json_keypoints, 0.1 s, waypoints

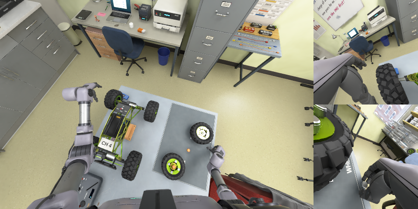R 163 -507 759, 0 0 -100, 43 -90 0, 22, tips 15 28 124, 22 65 125, 5 65 125, -11 40 66, -27 38 60. L 592 424 1073, 0 0 -100, -100 0 0, 96, tips 15 12 123, 26 -105 124, 5 -106 125, -16 -106 122, -40 -102 103. Base. Camera 216 -2 1773, 36 -1 -93, -4 -100 0
{"right": {"points": [162.8, -507.1, 879.4, 153.6, -488.3, 759.4, 171.6, -526.5, 759.4], "thumb": [15.1, 28.0, 123.9], "index": [22.1, 65.2, 125.2], "middle": [5.0, 65.5, 125.0], "ring": [-11.3, 40.3, 66.3], "little": [-27.0, 37.6, 59.8]}, "left": {"points": [592.5, 424.0, 1192.7, 534.5, 424.0, 1072.7, 650.5, 424.0, 1072.7], "thumb": [15.0, 12.0, 123.1], "index": [25.9, -105.4, 124.4], "middle": [5.0, -106.2, 125.3], "ring": [-16.1, -106.3, 121.7], "little": [-39.7, -102.0, 103.2]}, "base": [0.0, 0.0, 0.000]}

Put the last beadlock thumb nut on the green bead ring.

{"right": {"points": [163.1, -507.7, 880.2, 154.4, -489.7, 760.3, 170.6, -524.9, 760.1], "thumb": [15.1, 30.2, 123.7], "index": [22.3, 62.0, 125.2], "middle": [5.0, 64.3, 125.0], "ring": [-11.3, 40.3, 66.5], "little": [-27.5, 38.1, 59.3]}, "left": {"points": [592.5, 424.1, 1192.8, 534.5, 424.0, 1072.8, 650.5, 424.0, 1072.8]}, "base": [0.1, -0.1, 0.000]}
